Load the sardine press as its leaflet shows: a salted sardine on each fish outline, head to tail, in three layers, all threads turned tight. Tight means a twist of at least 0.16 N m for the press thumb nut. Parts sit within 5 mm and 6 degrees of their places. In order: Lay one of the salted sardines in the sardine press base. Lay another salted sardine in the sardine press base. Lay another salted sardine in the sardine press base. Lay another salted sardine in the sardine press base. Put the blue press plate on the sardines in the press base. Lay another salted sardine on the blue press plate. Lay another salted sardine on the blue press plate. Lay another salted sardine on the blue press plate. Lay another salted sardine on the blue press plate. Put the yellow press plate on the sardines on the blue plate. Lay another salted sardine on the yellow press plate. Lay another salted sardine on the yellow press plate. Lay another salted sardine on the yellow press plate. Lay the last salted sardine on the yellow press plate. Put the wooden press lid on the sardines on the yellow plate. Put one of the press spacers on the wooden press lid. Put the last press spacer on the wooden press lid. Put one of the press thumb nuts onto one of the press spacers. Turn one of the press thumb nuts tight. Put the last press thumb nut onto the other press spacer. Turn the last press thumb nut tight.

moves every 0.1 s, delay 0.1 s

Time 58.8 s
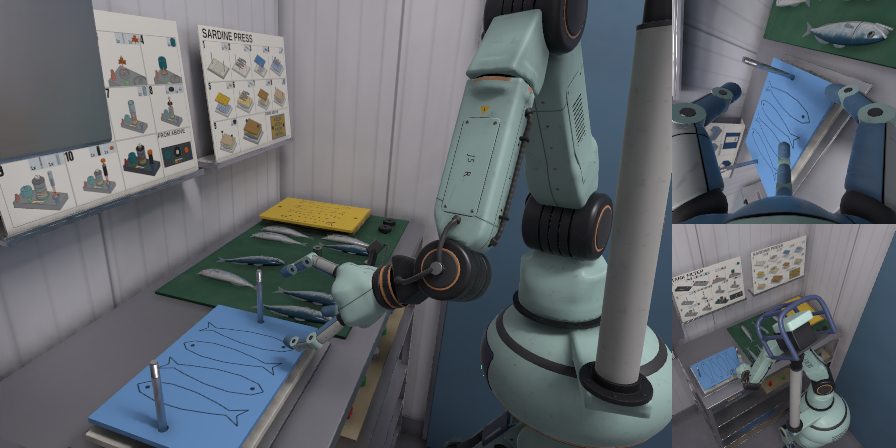C521 R495591395428553544545585471101t500437647i549528647m452528647e568483403

R489495561499503480500i490494500m510494500
R488498561497504482500i490494500m510494500
R487500562494507484500i489494500m510494500
R485502562490513489500t500515500i493496498m507496498
R484503562488520494500t500512500i496498500m504498500
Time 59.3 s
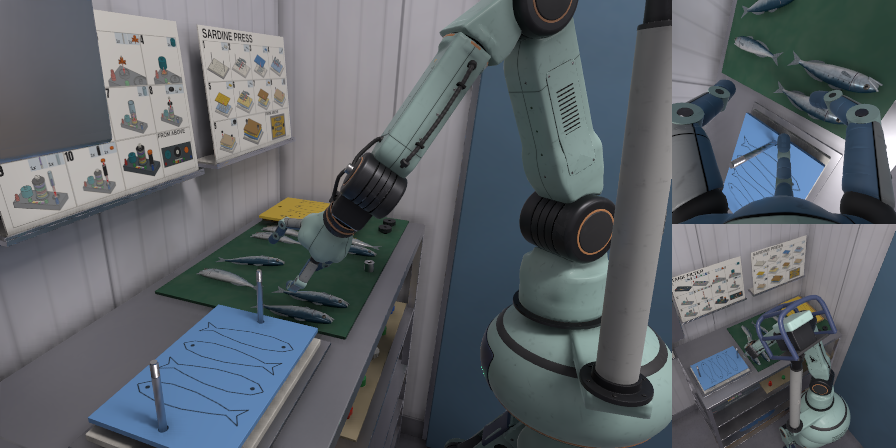C521 R489590429456578545568562461081t500433647i534520647m466519647e572478422

R485504559486525497500t500517500i498499500m502499500
R485505558485528499500t500512500
R483507560485531500500t500512500
R483508559486531500500t500512500
R483508559486530500500t500509500i499499500m501500500
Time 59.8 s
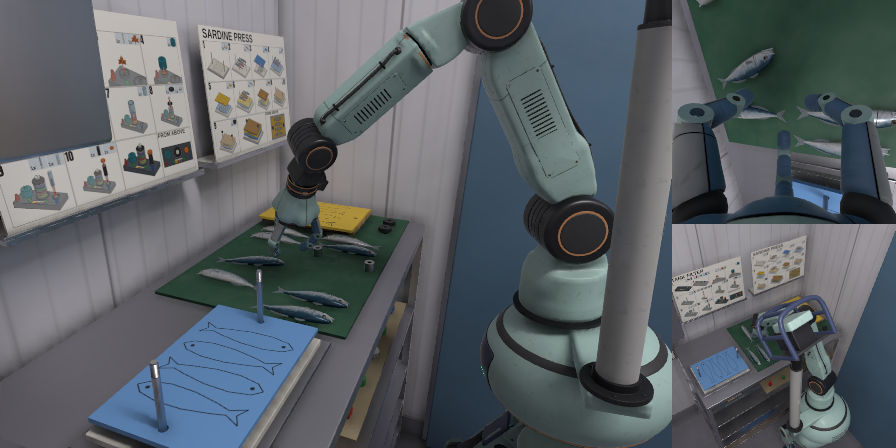C521 R481593459479590537547543423061t500453647i530517647m470517646e562484434

R484508559487529500500t500509498i487492496m513493496
R484509560487526499500t500505500i500500501m500500501
R484510559488523499500t500507498i493496498m507496498
R484511559489520499500t500500501i506504502m494503502
R485510556490516499500
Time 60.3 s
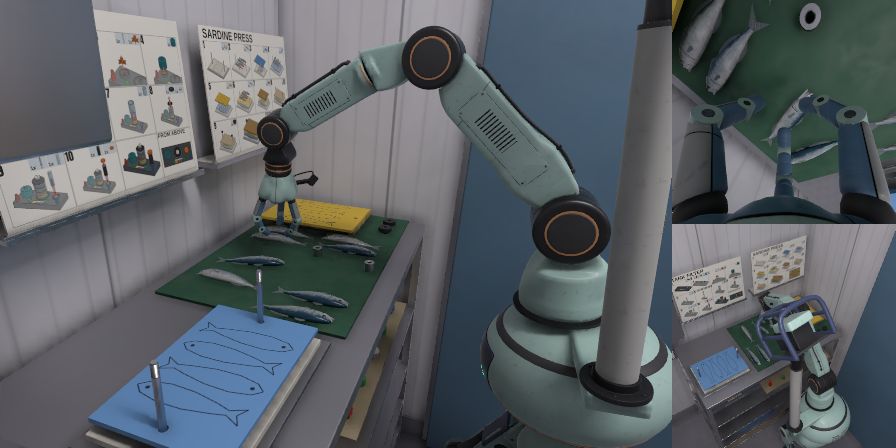C521 R472598494498599517494516402044t500467646i525514646m475514646e546500453

R487509549491512500500t500498501
R489508543493509501500
R492506532496506501500
R495504521498503501500
R497502510499501501500
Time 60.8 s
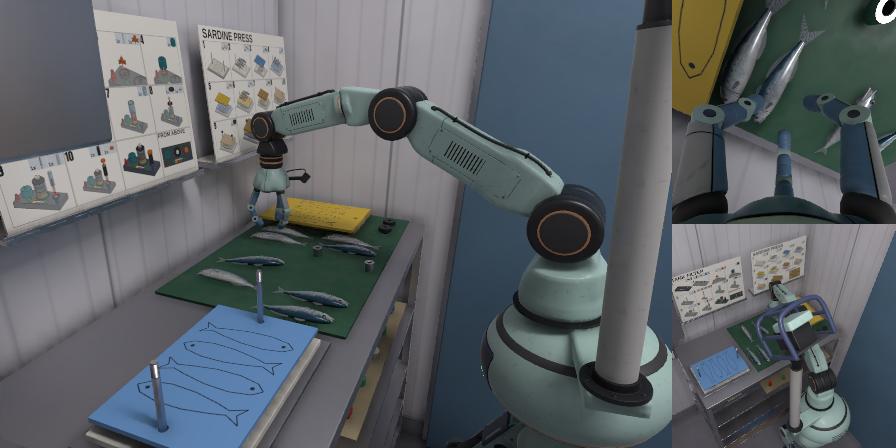C521 R466603517501600501474502404050t500466647i529517647m471516647e537525471

R499501503
hold
hold
R499513501
R500526501
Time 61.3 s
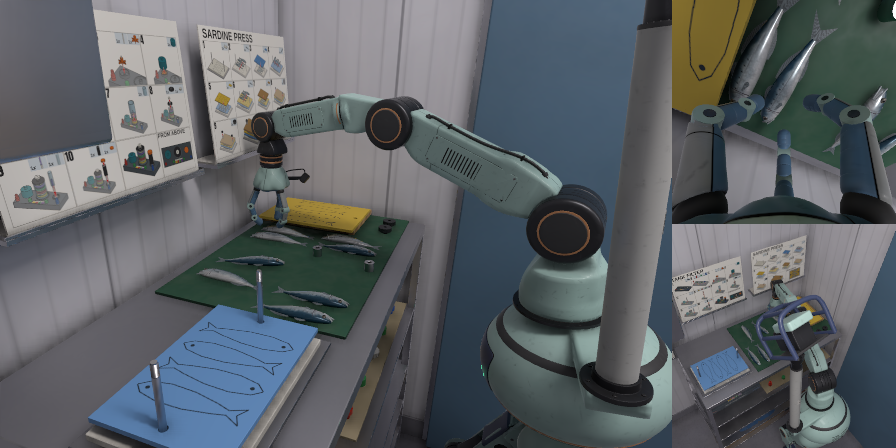C521 R465604521500600500472500404051t500466647i529517647m471516647e536529473

R500526501
R500518500
R500514500
R500509500
R500504500
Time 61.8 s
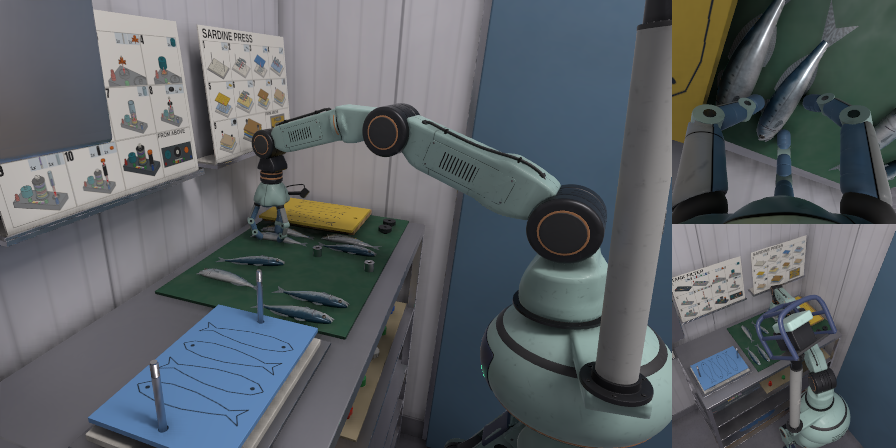C521 R465615521500600500472500404051t500466647i529517647m471516647e535533474

hold
Ri501500500m499501500
hold
Rt500506500i495497500m506497500
R500502500t500512500i490494500m510494500
Rt500512500m511494500
Rt500503499i493496498m505497498
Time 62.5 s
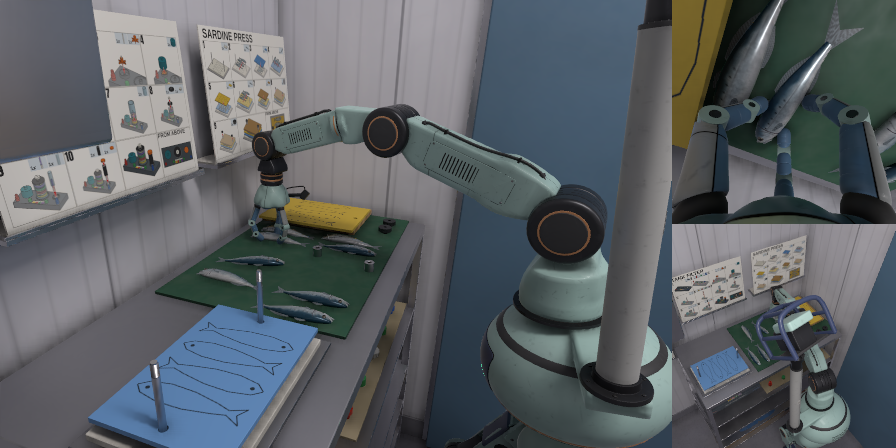C521 R465616521500600500472500404043t500472647i527515647m474515648e535533474

Rt500510494i488493493m516490491
Rt500518490i480487487m525484484
Rt500521490i480487488m525483485
Rt500522490i481486488m519485489
hold
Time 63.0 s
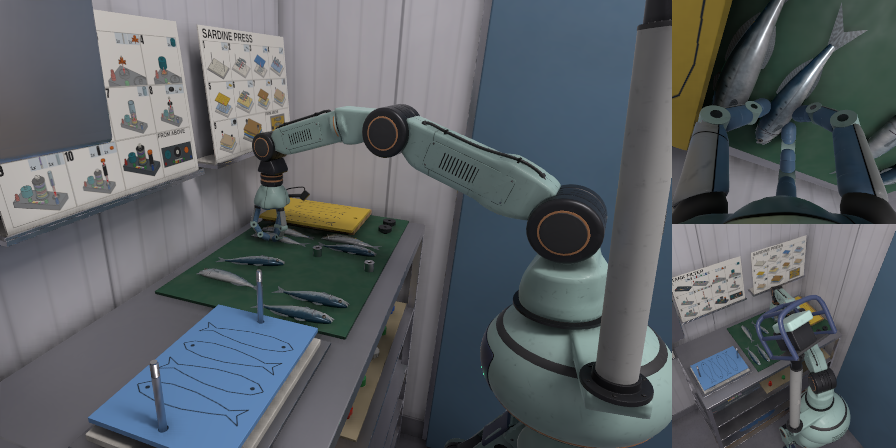C521 R465616521500600500472500404022t500475645i511512641m491513640e535533474

Ri488487491m511486492
Rt500516494i495491496m503490497
Rt500515495i496491497m501490498
hold
Rt500516494i495490496m503489497
Rt500518492i493489493m505488494
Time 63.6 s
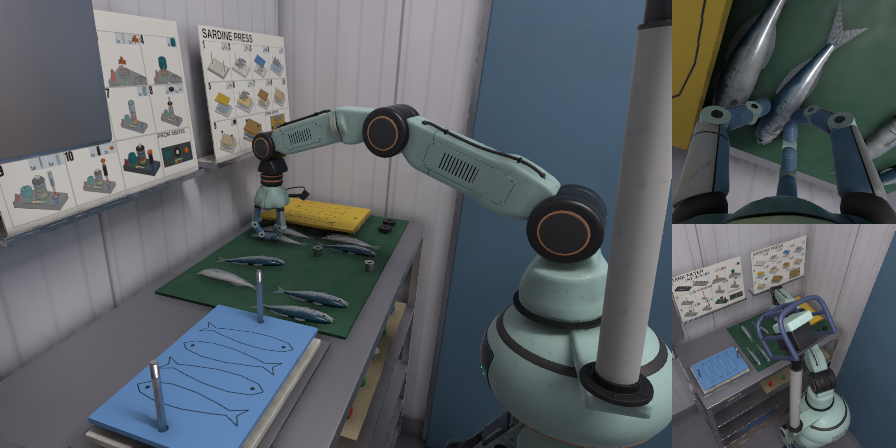C521 R465616521500600500472500404020t500474646i508512642m494513641e535533474

R499499500t500522490i489487490m509486491
R499487500500500501500
R499474498500503501500t500519492i492488493m506487494
R500475490500517501500t500515494i497491496m501490497
R499484481499531500500
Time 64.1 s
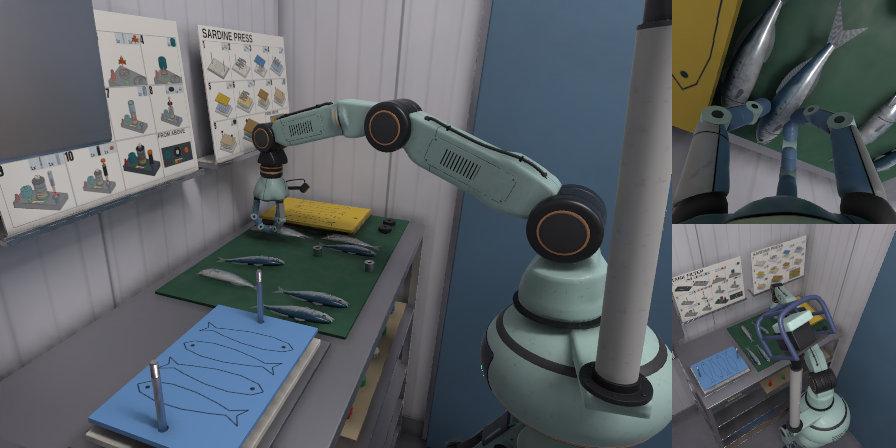C521 R464610521499600500470500404020t500475646i508512642m494513641e536530473

R499488475499537500500t500516493i495490495m503489496
R499488473499540500500t500519492i493489493m505488494
R498487472499540500500t500521491i490487492m508486493
R497487473499540499500t500522490i489487491m509486491
R497487472499540499500
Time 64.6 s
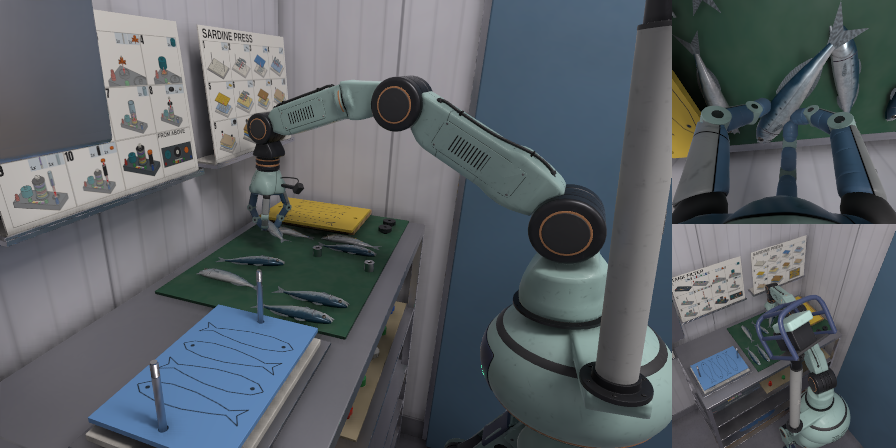C521 R464602506499600500413499451020t500475646i508512642m494513641e538519466

R497488471499540500500
R496489470499541500500
R496490470499541500500
R496491470499540499500
R496491470499539499500
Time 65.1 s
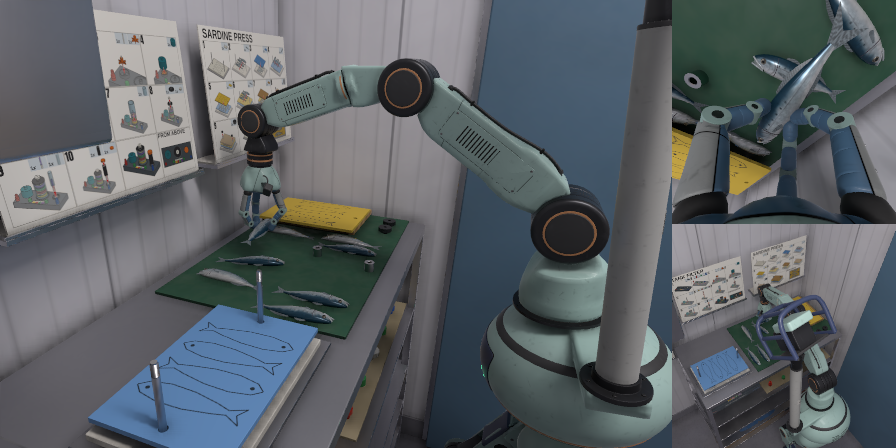C521 R462596490499600500403499524020t500475646i508512642m494513641e539511457

R496491469500540500500
R496493469500539500500
R496493468499540500500
R496493468499539500500
R496494467499539500500
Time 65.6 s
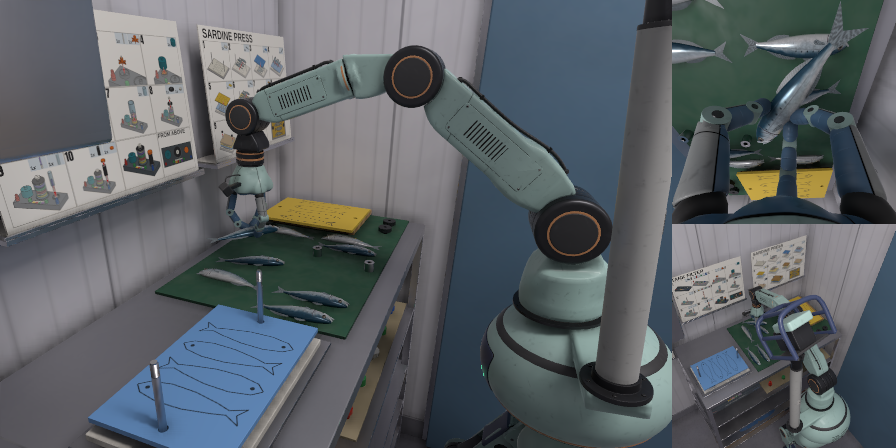C521 R460592473500600500446500584020t500475646i508512642m494513641e540506449

R495494465499540500500
R496495466500539500500
R496495464500540500500
R496495463499539500500
R496495462499539500500
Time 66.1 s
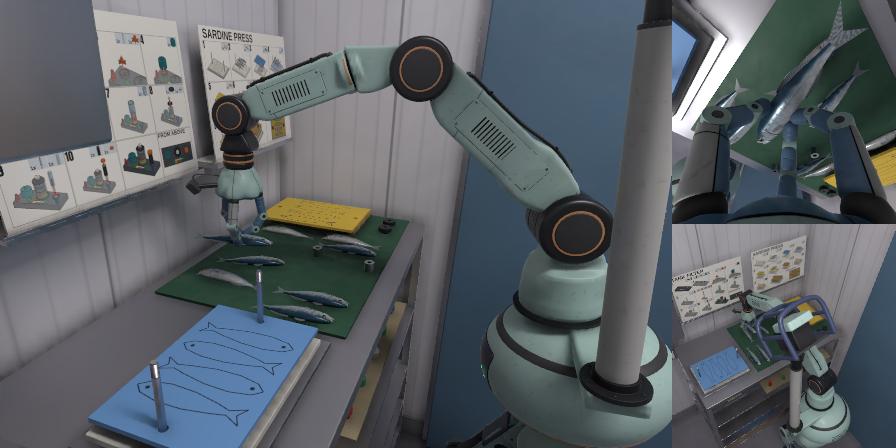C521 R457589454500600500518500598020t500475646i508512642m494513641e540503441

R497496461499538500500
R497496457499538500500
R498497453499538499500
R499498449499535499500
R501501444499529500500
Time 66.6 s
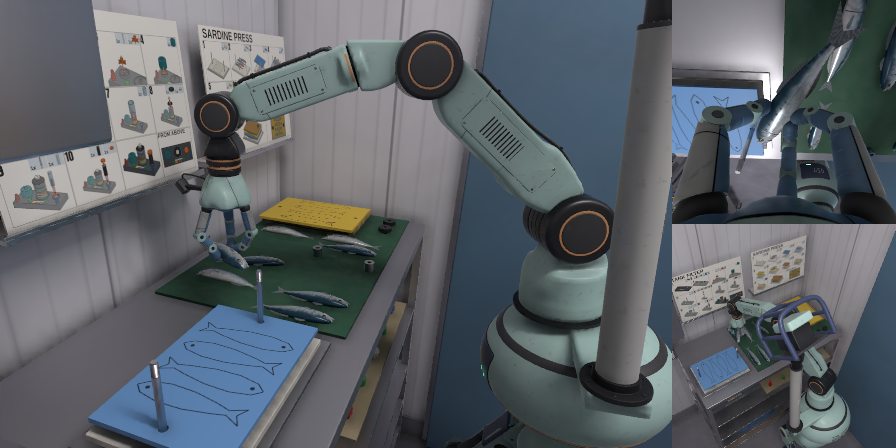C521 R456587433500600500573500568020t500475646i508512642m494513641e540501431

R504503439500520500500
R508507436500503500500
R512510437500487500500
R515513439500474500500t500519492i492488493m506487494
R516515445499466500500t500516493i496490495m503489496
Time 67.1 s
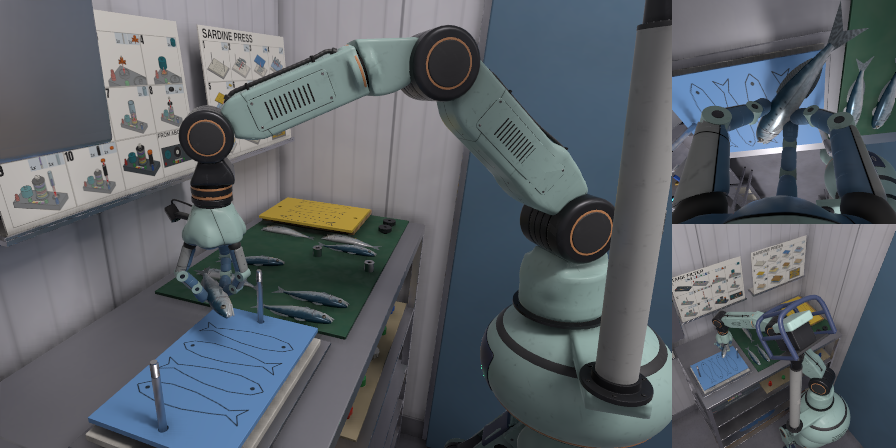C521 R461590397500600500583500556020t500475646i508512642m494513641e541501418

R516516451499464500500t500518492i493489493m505488494
R514514459499466501500t500520491i491487492m508486493
R511511469500472501500t500522490i489487491m509486491
R508509478500480500500
R504505489499490500500
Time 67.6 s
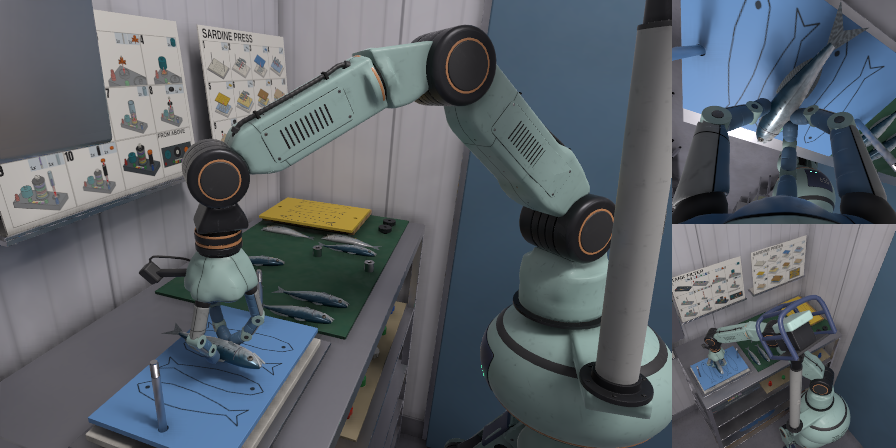C521 R468598374500600500537500593020t500475646i508512642m494513641e543501407

R501502497499497500500t500516493i496490495m503489496
Rt500515494i497491496m501490497
hold
R500501500
R498507499500497500500
R497513498500495500500
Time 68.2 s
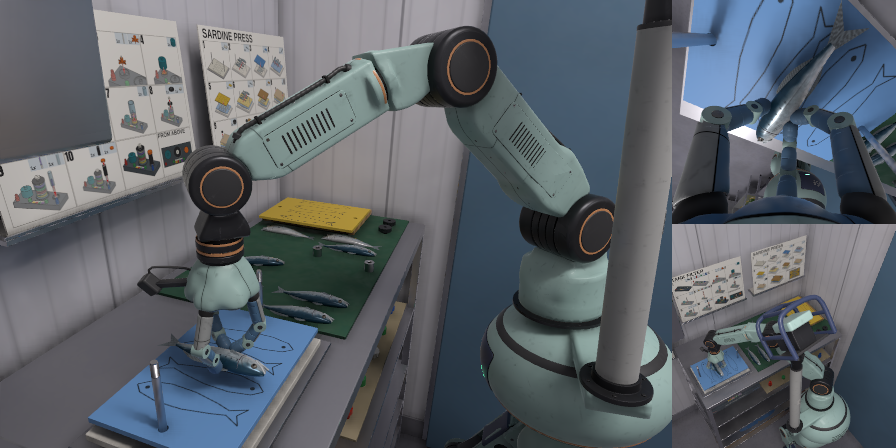C521 R469599373500600500531501595020t500475646i508512642m494513641e543502405

R497514499
R499512500500499500500
R501507500
hold
hold
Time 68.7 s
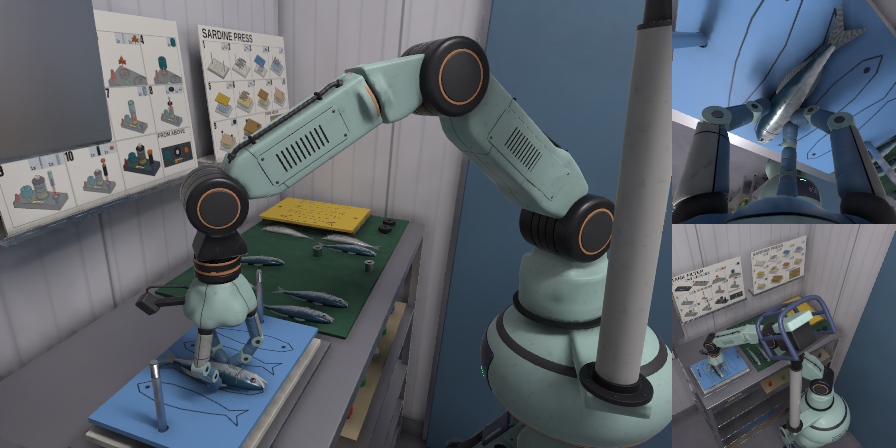C521 R468605372500600500527500596020t500474646i508512642m494513641e540505404

hold
R499502500t500515494m502492497
R499503500t500510496i502495499m497495499
Rt500500499i512501503m487501503
Rt500492501i520505505m479505506
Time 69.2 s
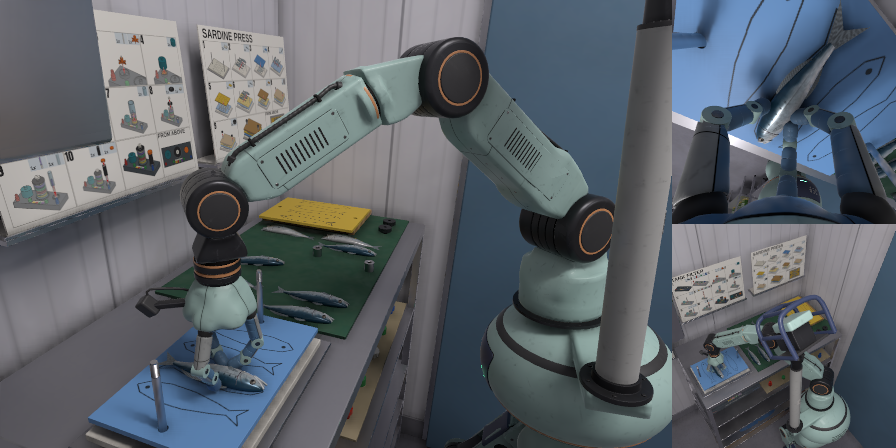C521 R468606372500600500527500596021t500474646i508512641m494513641e540505404

Rt500491501i521505505m478506506
R500497500t500492501i516505503m481506504
R500484500t500497500i506502501m491501501
R502471501500503500500i501500500m498499500
R511473508500516500500t500501500
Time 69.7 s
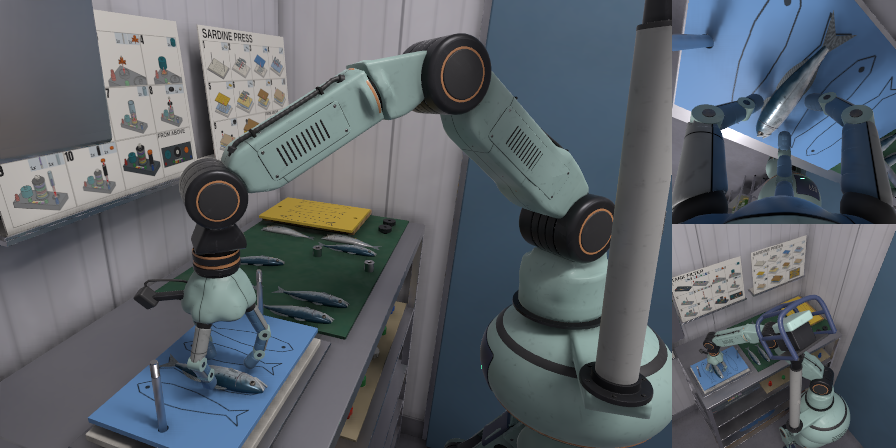C521 R468601372500600500527501596055t500465647i531518647m469518647e541504405

R520482516501531500500
R527486522501540500500
R529487527500539500500
R532489539500531500500
R533492548500518499500
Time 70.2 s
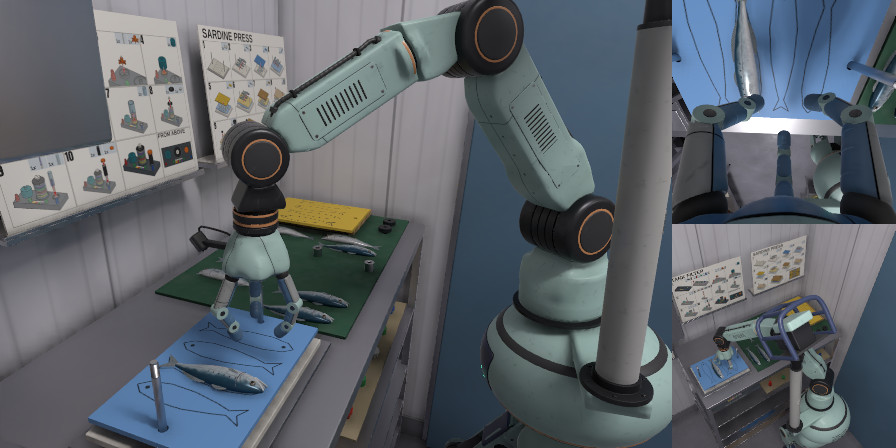C521 R479592381499600500573501568052t500466647i530517647m470517647e552491412

R528498552500496499500
R520504552500476500500
R514511551501468500500
R510516549501468499500
R505520546501472499500
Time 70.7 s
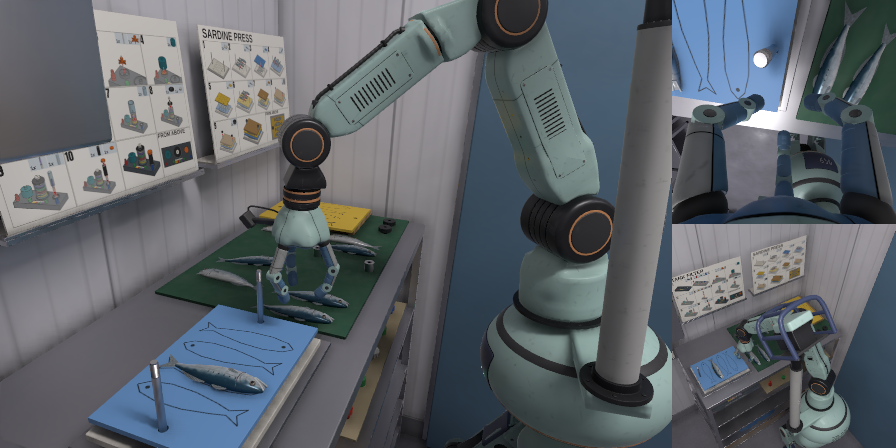C521 R492593411499600499558501581052t500466647i530517647m470517647e564482424

R501523545501478500500
R500522534501486500500
R500518523501492499500
R500511512
R500504504
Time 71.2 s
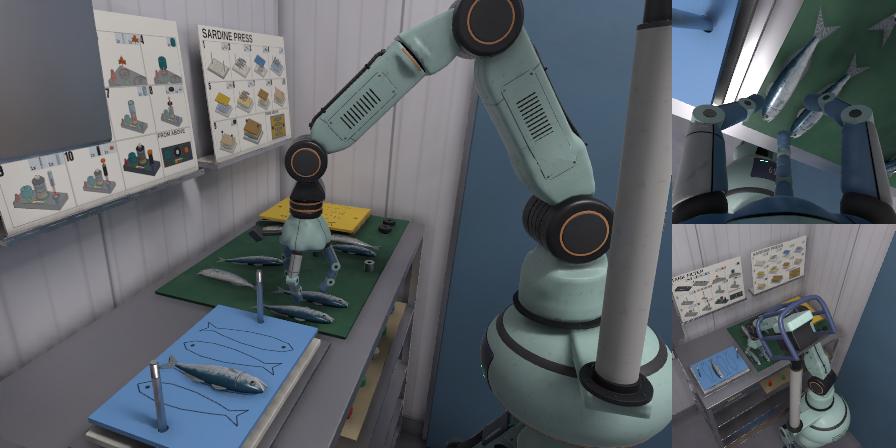C521 R493604430500600499531500595052t500466647i530517647m470517647e560485431

hold
hold
R498512497500501500500
R497523496500502500500
R498524497
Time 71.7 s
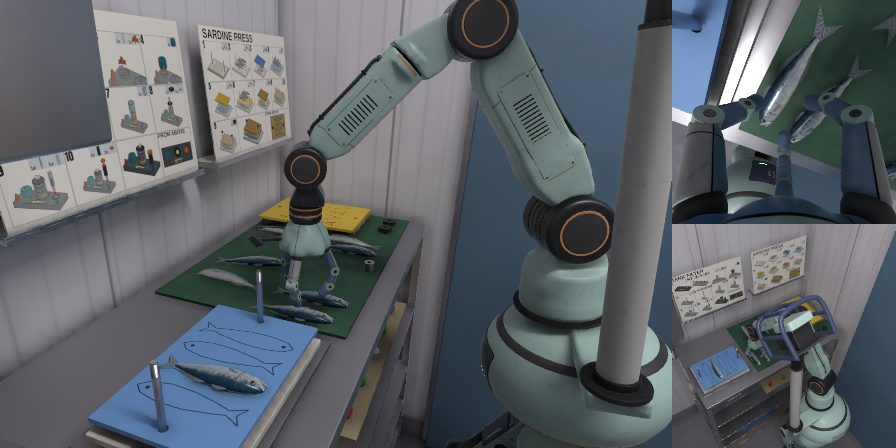C521 R493608430500600500532500595052t500466647i530517647m470517647e558486431

R499518499
R500513500
R501509500
hold
R500502500
